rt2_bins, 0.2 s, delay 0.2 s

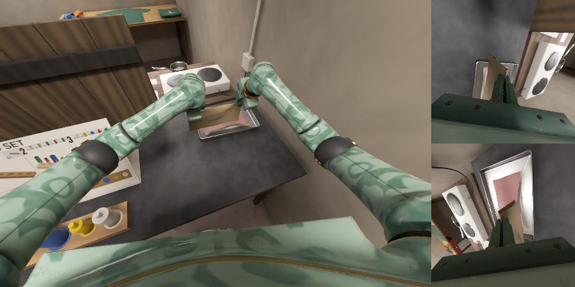R 622 -165 204, 51 12 -85, -84 -17 -52, 3. L 576 46 203, 50 10 -86, 85 16 51, 3. Base. Head -6 55. Camera 123 -7 627, 57 -6 -82, -10 -99 0

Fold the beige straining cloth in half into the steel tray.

0 140 121 128 129 123 128 243 139 121 129 130 123 129 241 128 128 128 128 128
